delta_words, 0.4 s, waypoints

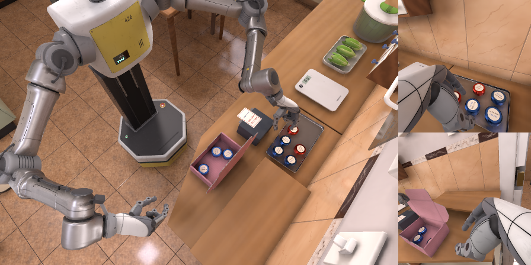R -136 727 87, 40 67 63, 85 0 -53, 16, tips 15 28 134, 17 73 135, 7 47 80, -11 43 71. L 346 793 397, 1 88 -47, -100 -3 -8, 31, tips 13 -18 134, 16 -83 135, 7 -47 80, -11 -44 71. Base. Camera 896, -1 90 43, 100 1 0

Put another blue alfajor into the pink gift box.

R right 0 open 1t500500501i500500500m500500500r500500501 L right 28 down 32 near 5 tipnear 2 ccw 6 tipleft 2 close 1t500501500i500500500m500500499r500500500 B500499500
